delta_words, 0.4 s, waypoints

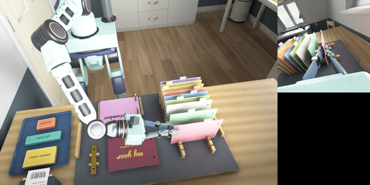R 99 615 394, 96 26 13, 14 -1 -99, 11. Base. Camera 745, -3 72 69, 100 5 0

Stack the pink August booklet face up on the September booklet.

R down 1 away 1 tipaway 0 close 11
